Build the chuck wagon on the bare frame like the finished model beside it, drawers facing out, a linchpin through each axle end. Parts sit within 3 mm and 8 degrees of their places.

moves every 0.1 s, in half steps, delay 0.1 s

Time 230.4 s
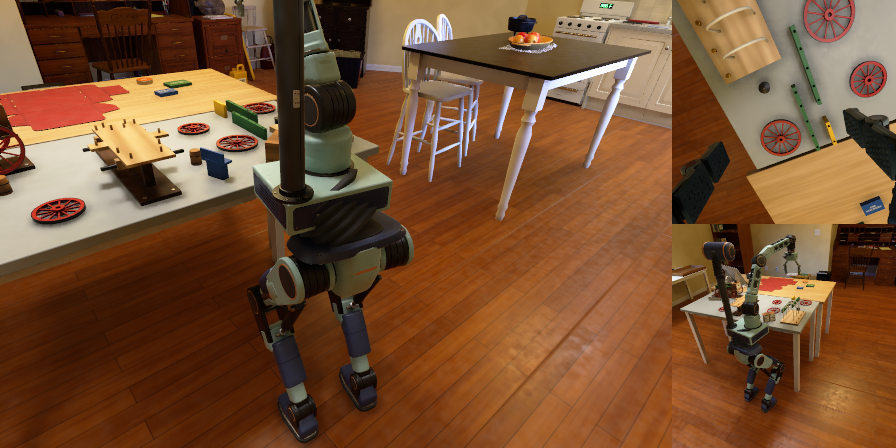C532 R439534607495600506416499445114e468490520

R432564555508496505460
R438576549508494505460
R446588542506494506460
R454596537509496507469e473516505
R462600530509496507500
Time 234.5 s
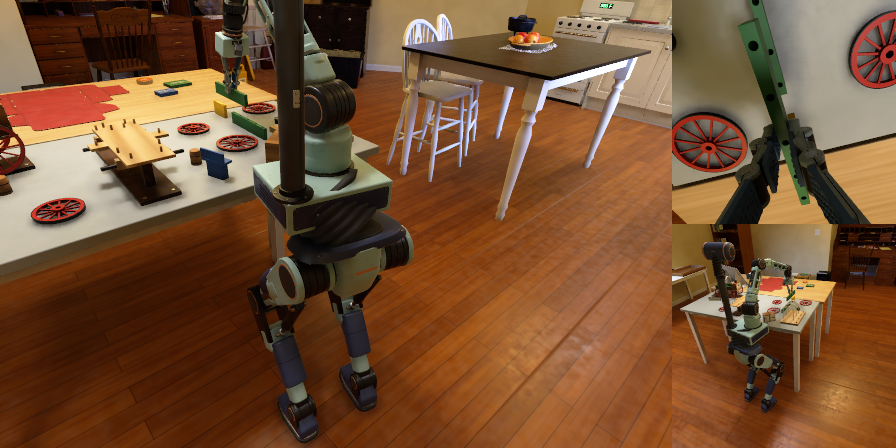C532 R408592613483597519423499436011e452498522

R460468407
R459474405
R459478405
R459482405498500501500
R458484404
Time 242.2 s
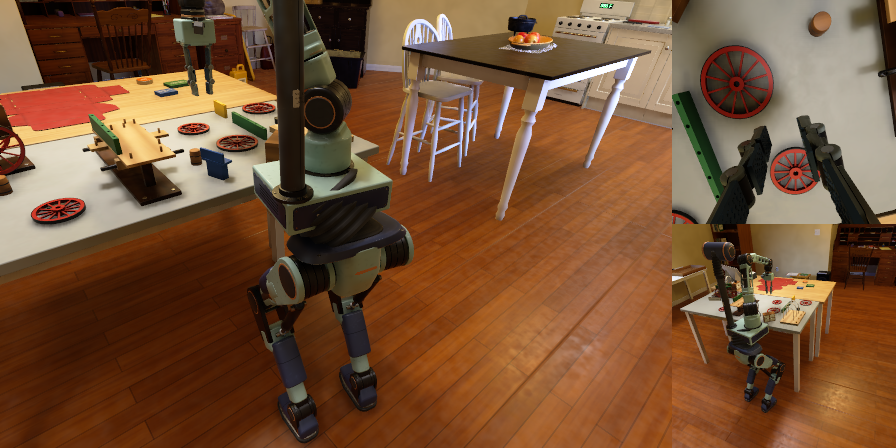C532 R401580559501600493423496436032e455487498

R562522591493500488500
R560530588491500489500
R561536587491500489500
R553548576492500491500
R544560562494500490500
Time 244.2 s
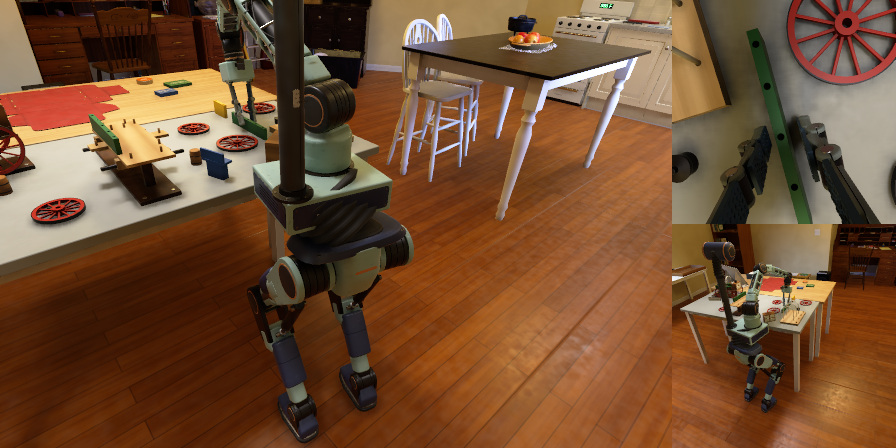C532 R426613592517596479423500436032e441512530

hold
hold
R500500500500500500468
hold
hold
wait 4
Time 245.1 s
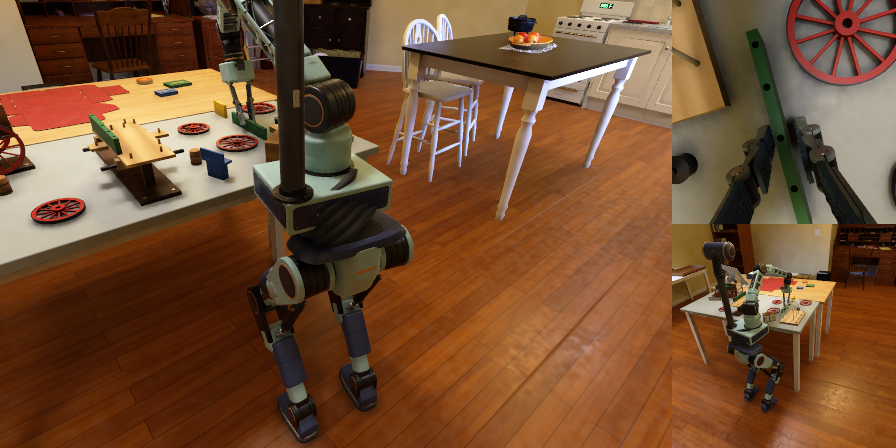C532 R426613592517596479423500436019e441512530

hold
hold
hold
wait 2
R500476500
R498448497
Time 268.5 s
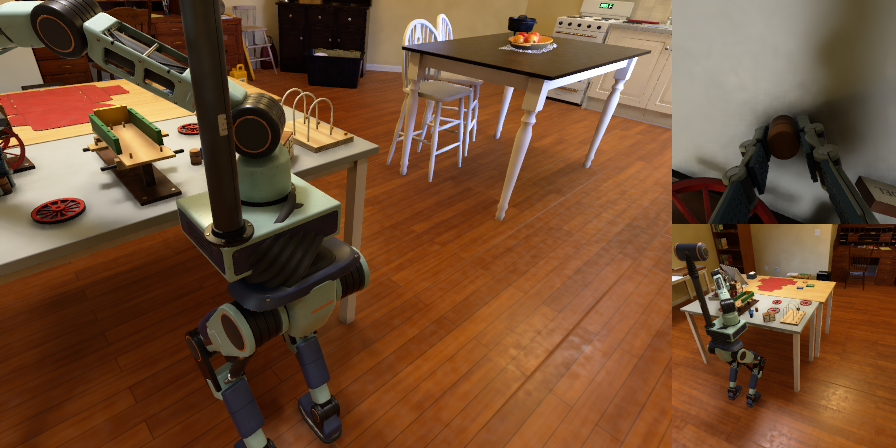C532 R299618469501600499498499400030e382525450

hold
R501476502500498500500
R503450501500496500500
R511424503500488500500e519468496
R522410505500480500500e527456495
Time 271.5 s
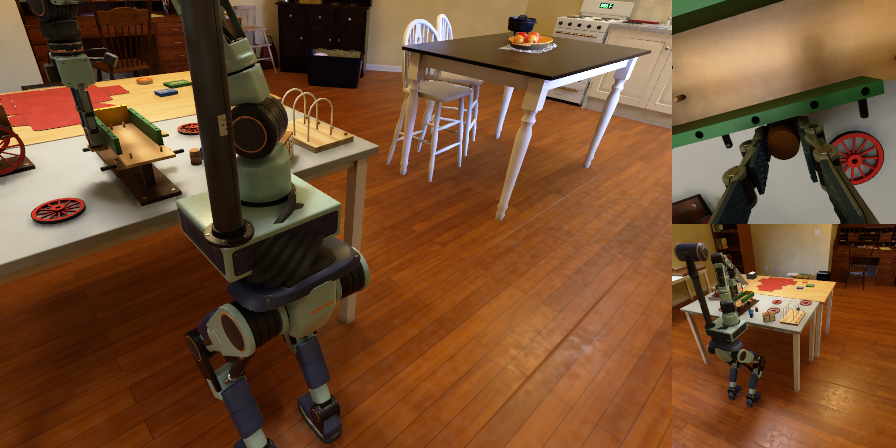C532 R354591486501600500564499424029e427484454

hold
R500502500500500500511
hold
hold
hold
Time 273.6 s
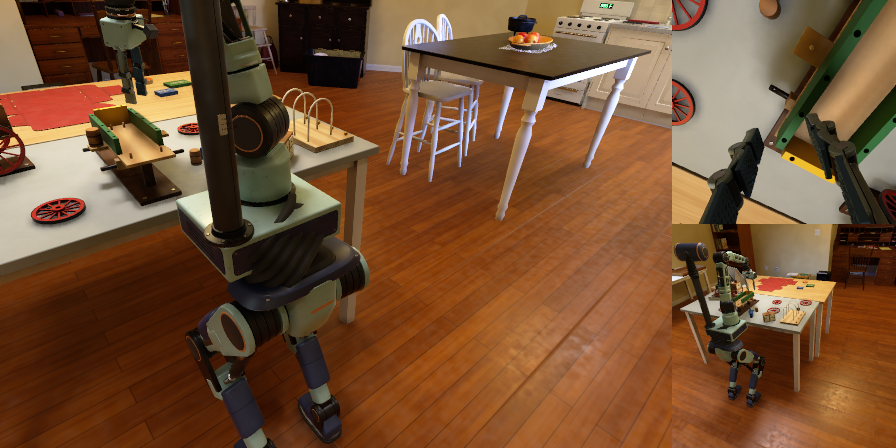C532 R368575527491599511485509402055e434482458

R535498586501566518540
R536500588501566518540
R539502584501564518540
R542502585501566521534
R541502583499564522500
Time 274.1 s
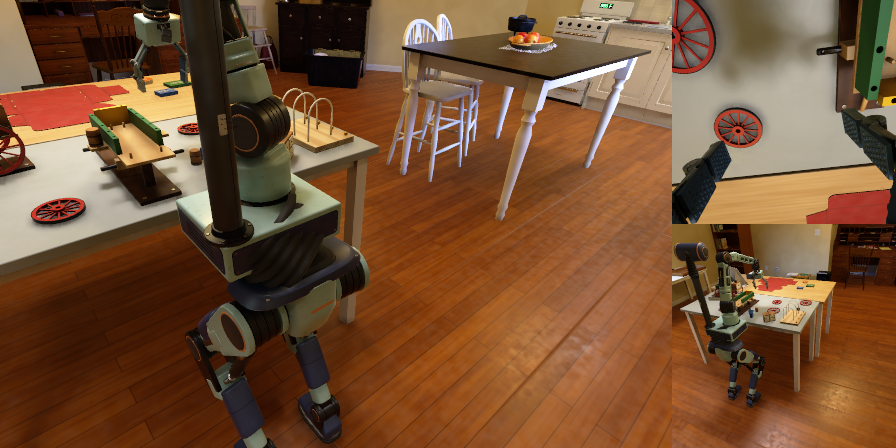C532 R379575550484597520428502430125e433483463

R541502583497562523500e482514525
R542504585498562524500
R541506580497562525500
R545506583495564526500
R542506582493562527500
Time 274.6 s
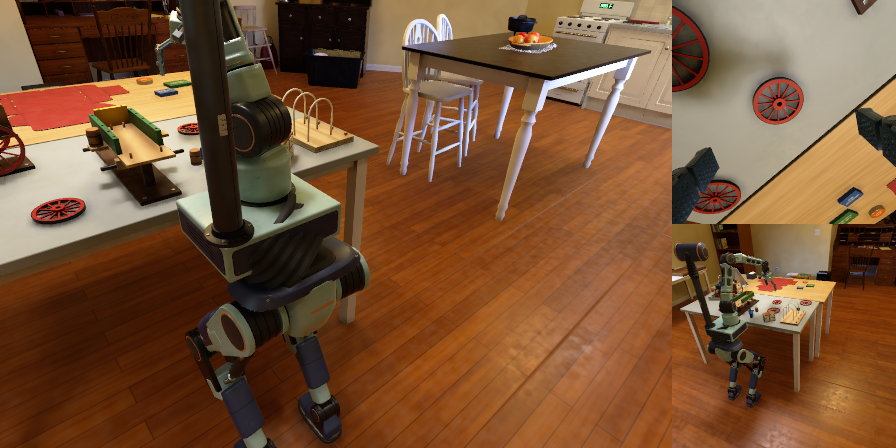C532 R390576573477593528403480484138e429487471

R543508579493560527500
R545510578494560529500
R542510577492558530500
R542512577491558531500
R541516576489558532500
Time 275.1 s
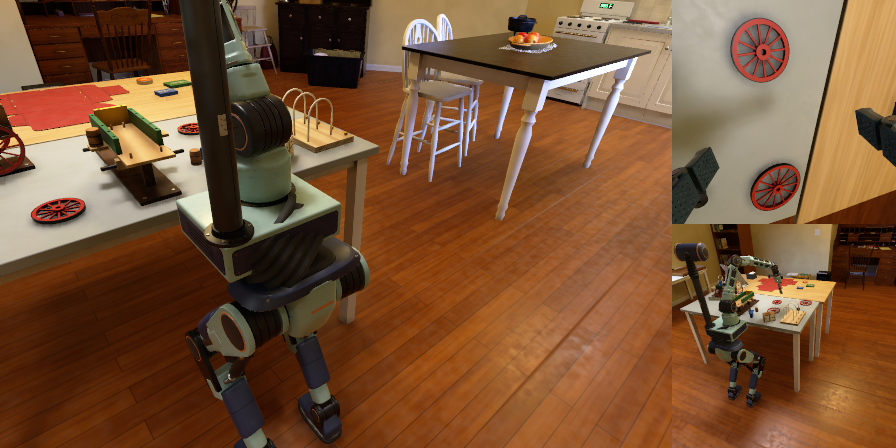C532 R400578594471589535416459536138e427493484

R542516577488558535500
R542518577488556535500e503538556
R541520576488556535500
R539522572487554536500
R540524574488554538500
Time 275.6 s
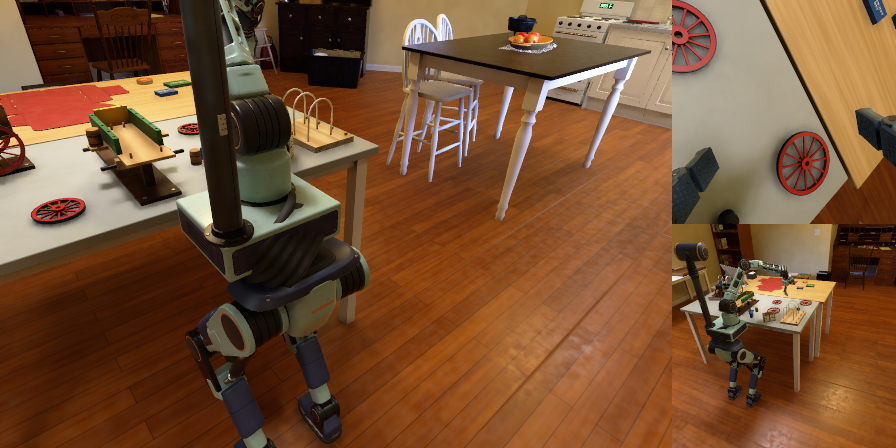C532 R413584617464583542471447580138e428503501

R540528574486552539500
R537532573484552540500
R536538572485552542500
R534544568485550542500
R531554563482550544500
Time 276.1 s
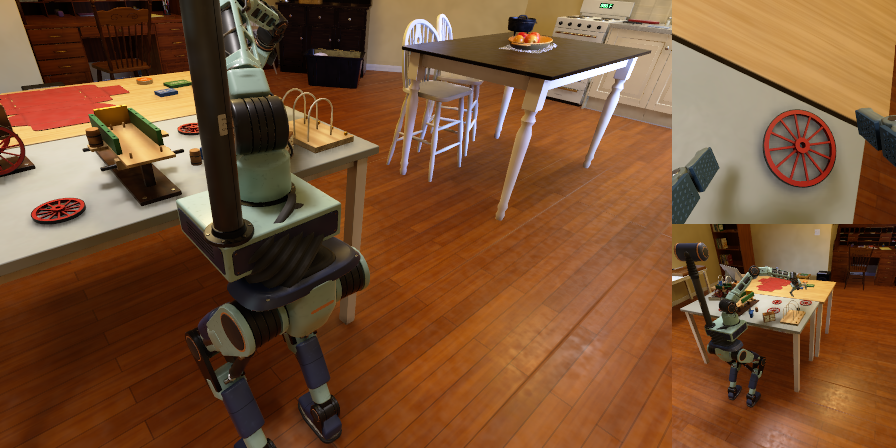C532 R423593637457576550532461587138e436517517

R525562557482550544500
R515562545483544541500
R509558530486534534500
R503548517489526525500e505534516
R498530508493518516500
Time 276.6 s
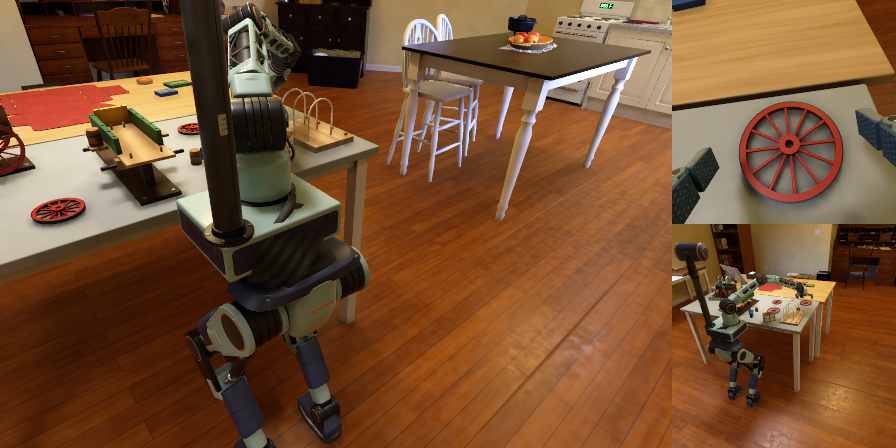C532 R428609649452568555572495569138e444533528

R497516502498510508500
R501508502499504503500
R500502500
hold
hold
R492522507
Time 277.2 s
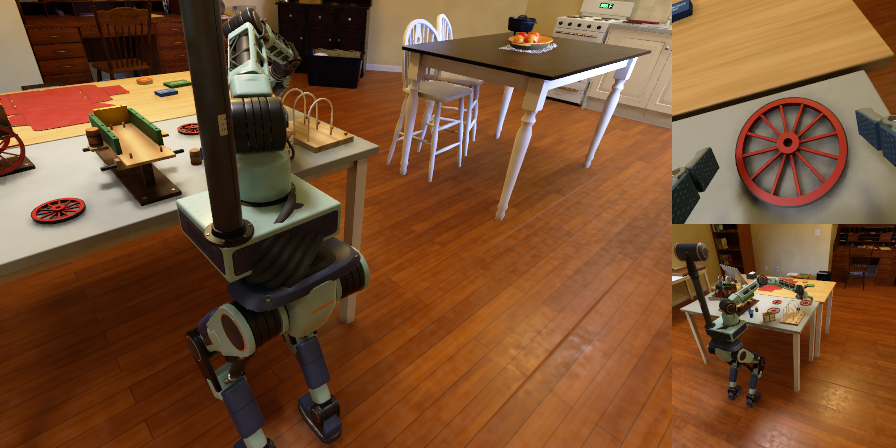C532 R428612650452567557577501564138e444536529

R488546514
R489548516
R490532511
R493514504
hold
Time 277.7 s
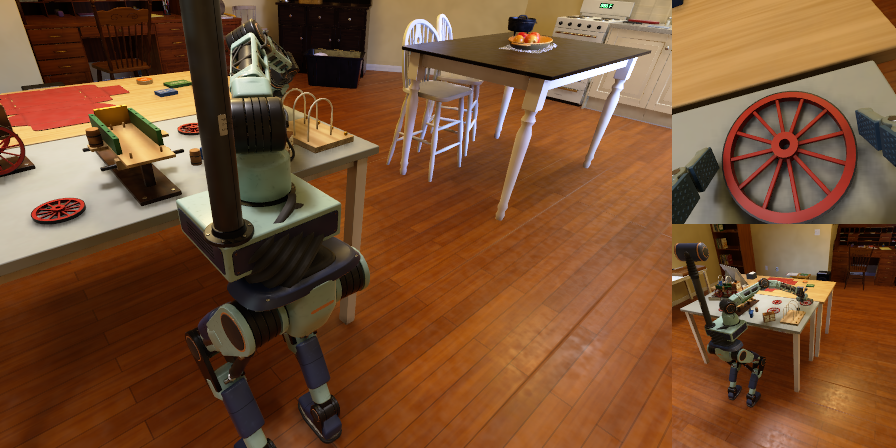C532 R426620653452567556577501564138e445544532

hold
R502500499500500500479
hold
hold
hold
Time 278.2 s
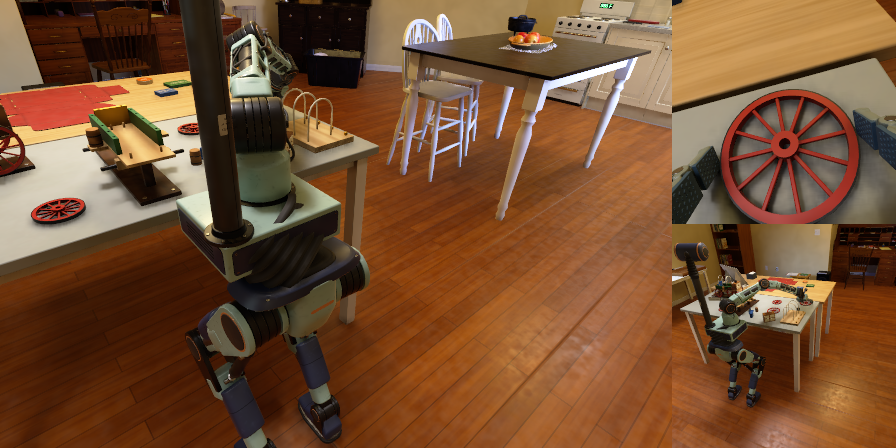C532 R425622653452567556577501564130e445544532

hold
hold
hold
hold
R500476500
R499448498
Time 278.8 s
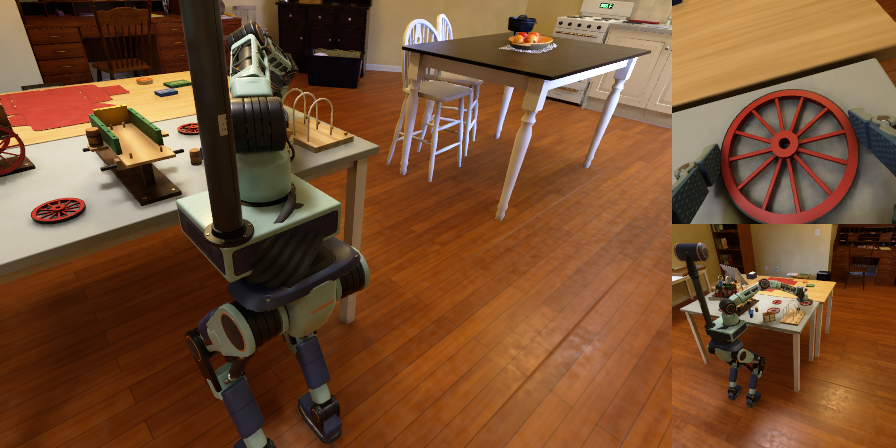C532 R425622653452567556577501564128e445544532

R493420488501498495500
R487410475501496490500
R481406460503496486500e456420454
R476412449505494481500e445418444
R468422435503492475500
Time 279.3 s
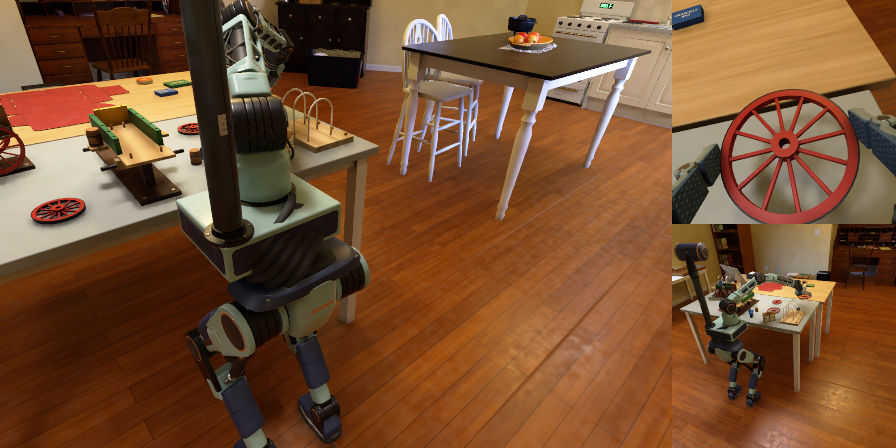C532 R423601648455569557575495566128e439528525

R466434427504490472500
R462444420504488472500
R459450413503488470500
R460460410502488468500
R459466408502488468500
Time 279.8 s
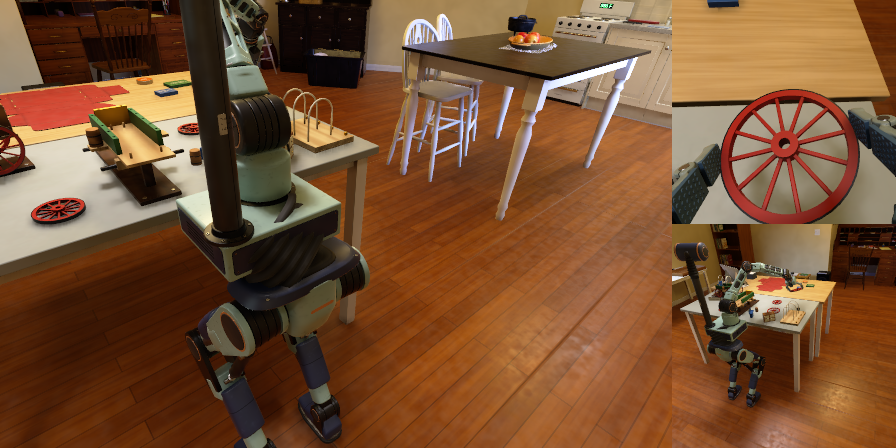C532 R413583627468575557564473572128e425507503

R459472408500488469500e454466408
R457474405499488468500
R456478403498486469500
R458482404499486471500
R457486402498486469500
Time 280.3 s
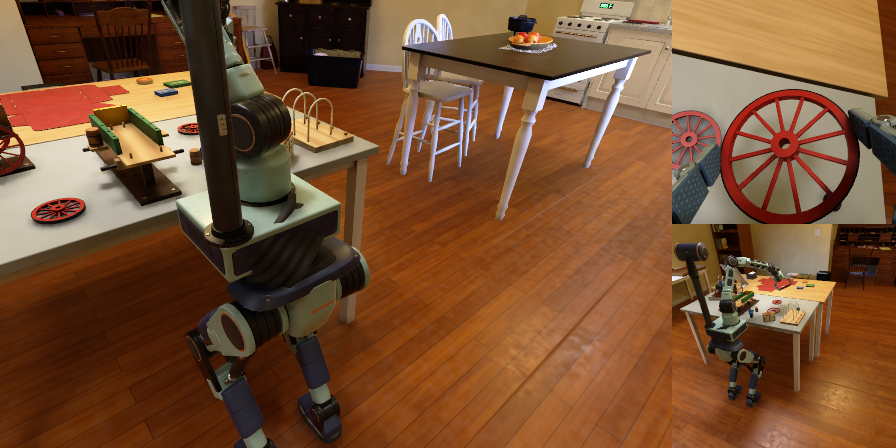C532 R402575601483581556545456578128e415496477

R456486400498486469500
R459488401496486470500
R460492398495486468500
R458494399493486469500
R458494399493486469500e468524416
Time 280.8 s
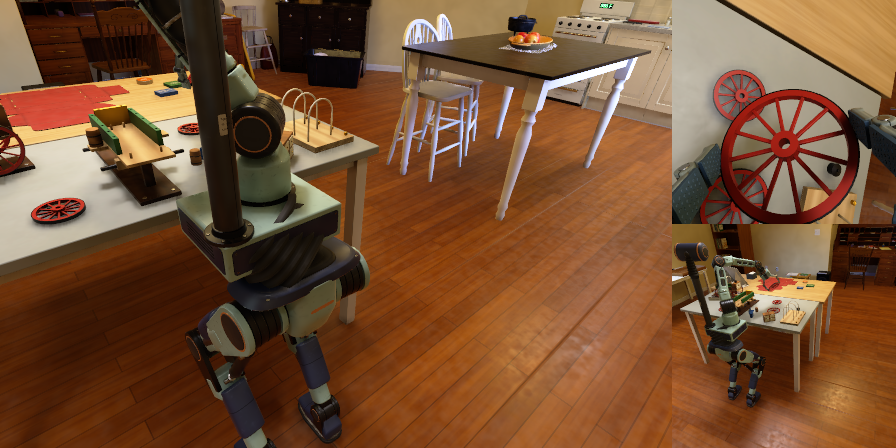C532 R392571574499585553520448583128e408494452

R463496399493486469500e473526420
R460498398491486470500
R461498400491486470500
R463500399490486471500
R463500396490486471500
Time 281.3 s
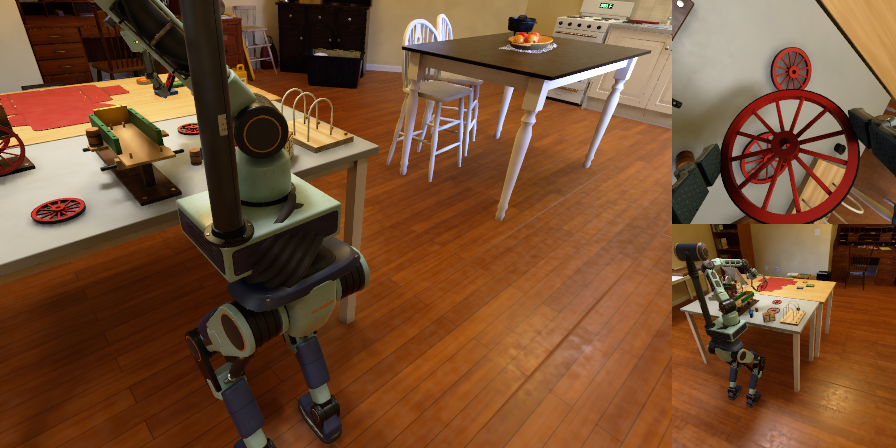C532 R382570549513586549497450587128e403500431

R463500396488486472500
R463500396488486472500
R465502395488486472500
R464502393486486473500
R466500397485486474500
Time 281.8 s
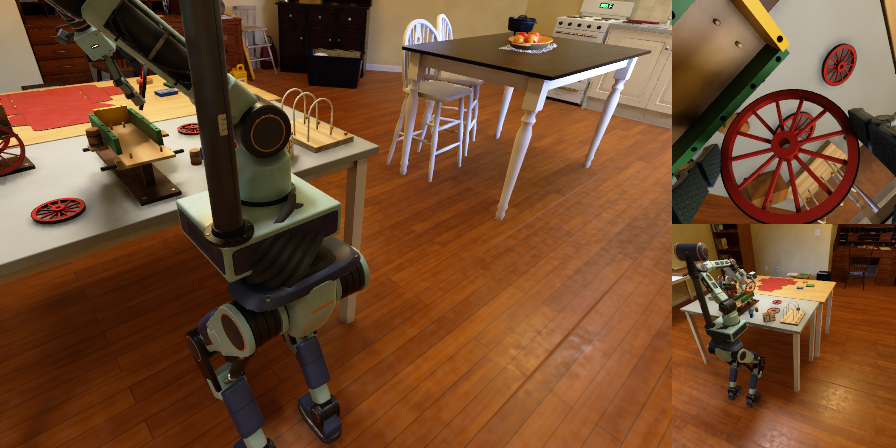C532 R372570518531584544471464589128e403505416

R467500394484486473500
R468502393484486473500
R469508395483486475500
R471516394481486476500
R473526397481488476500
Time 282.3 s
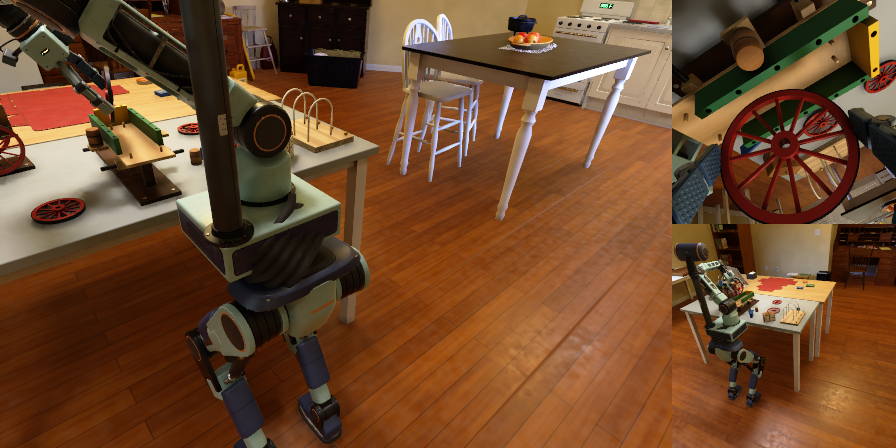C532 R364570489545581538453486587128e402509410

R476538402481488476500
R483558410478488476500
R491574424478488476500
R497588448479488477500
R504594467479490480500e468548498
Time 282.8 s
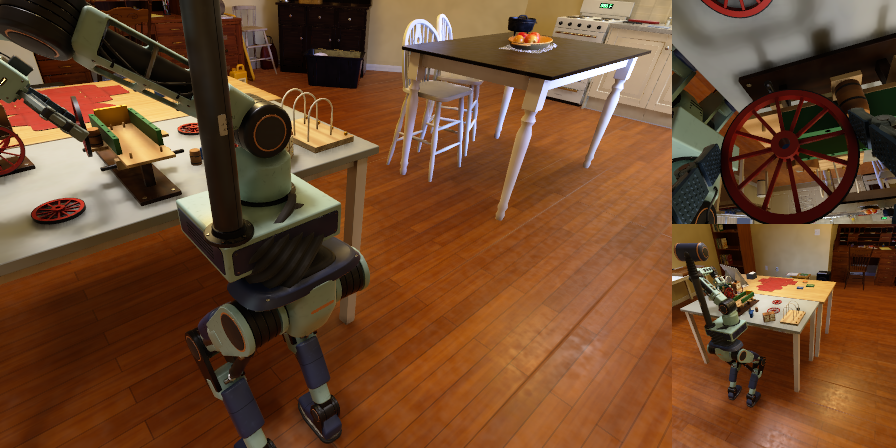C532 R360583464559575530442513581128e397518406

R508586486481492484500
R509566499487494489500
R509548504489496493500
R507530503492496495500
R503514501
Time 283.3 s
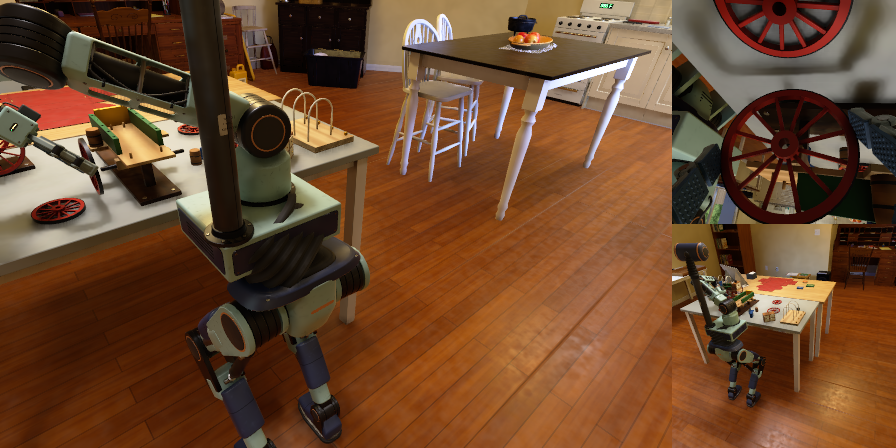C532 R362603461568569524440533573128e390528407

hold
R500500500
hold
hold
R504500502
R507500508
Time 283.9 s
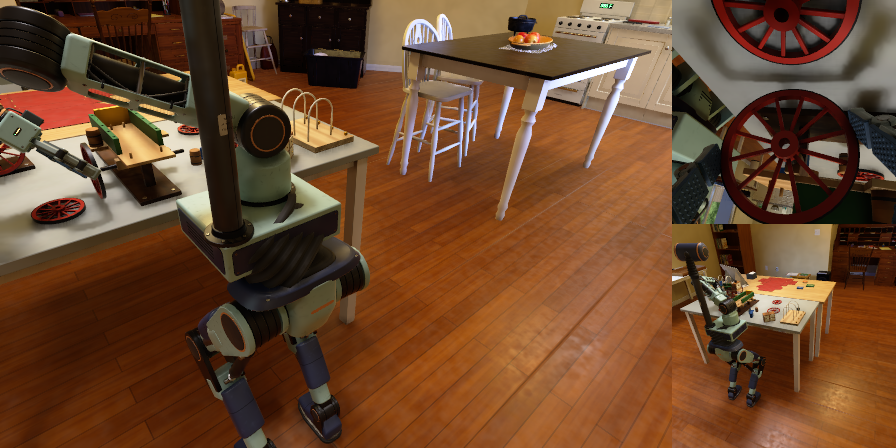C532 R362605461568569523440535572128e389529407

R515500514
R520500518
R523498519
R523498519
R520500518
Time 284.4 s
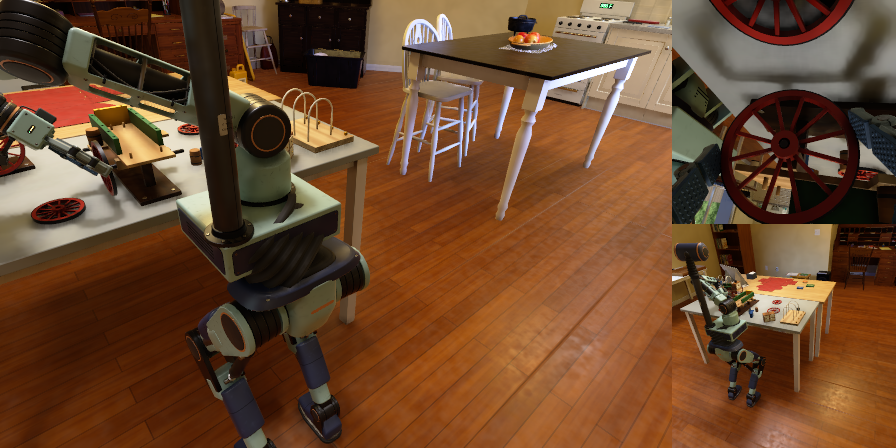C532 R367605465568569523440535572128e391526407

R515500514
R509500507
hold
R500500500
hold
R500500500500500500510
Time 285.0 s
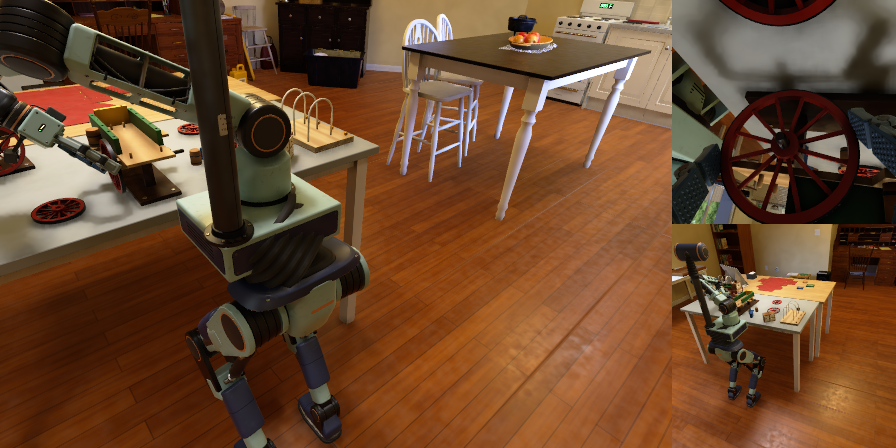C532 R370605467568569524440535572128e392525407

hold
hold
hold
R497498499
R480488494
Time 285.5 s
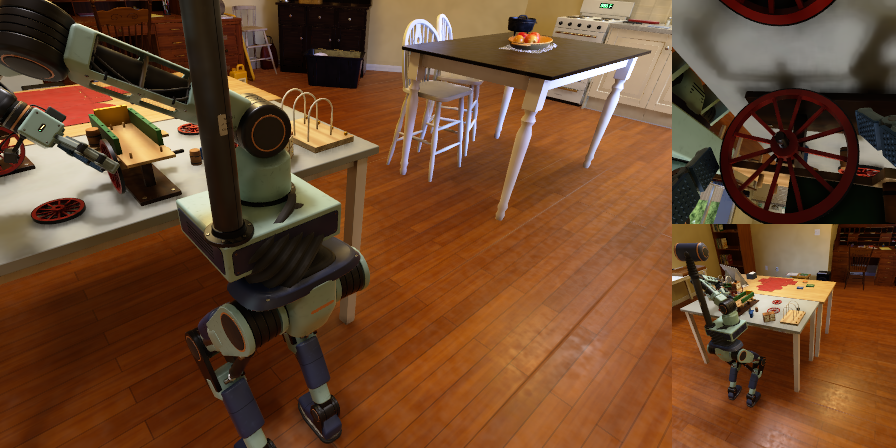C532 R370605467568569524440535572138e392525407

R464478487497500502500
R460478484480496505500
R463482485463490508500
R466488486455488511500
R470496485452486513500e497474549
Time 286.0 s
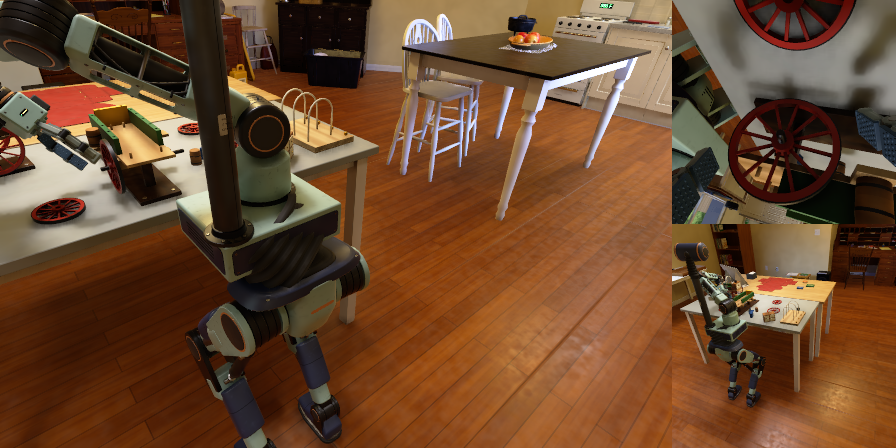C532 R361600464564576513435545561138e390522414

R472500484451484515500
R472502484453484519483
R472502484454484521500
R472504484457484521500
R474508483459484525500
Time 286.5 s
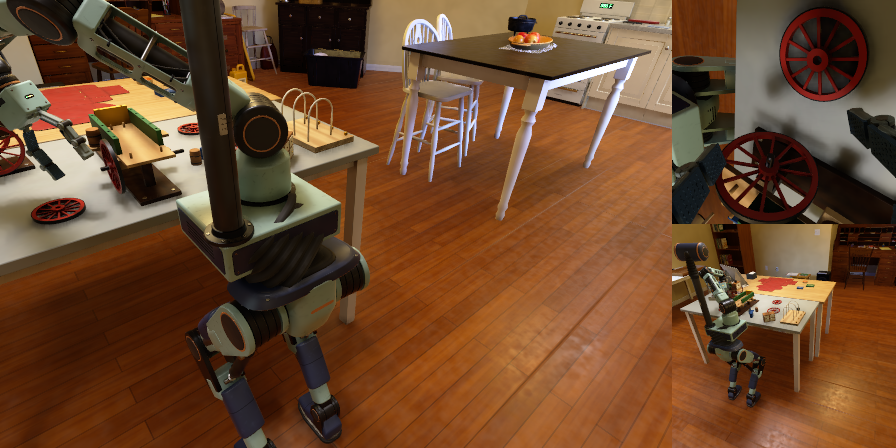C532 R353600459552584486420554527121e390515427

R475510482458484527500
R476514484459484529500
R478518483460482531500
R482522483463482532500e505490532
R485522483465484535500e506490529
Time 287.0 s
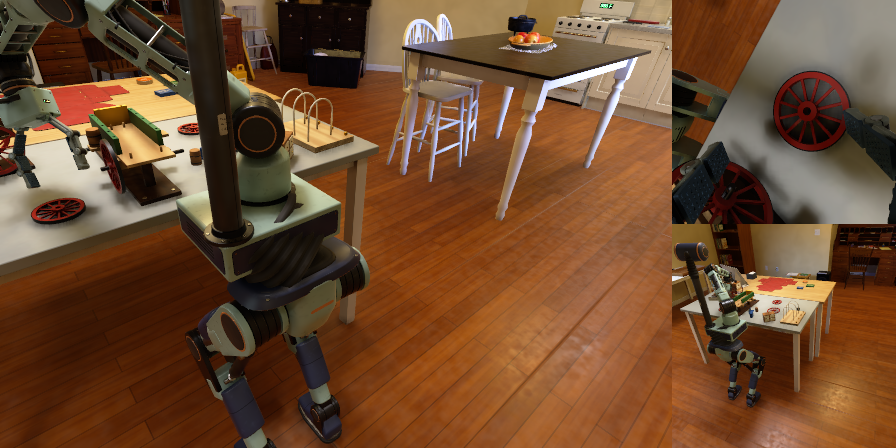C532 R346604454533585459406534494121e392510439

R490524487470484535500
R497524490473486533500
R498518492479490527500
R499512494485494518500
R499506498493496509500
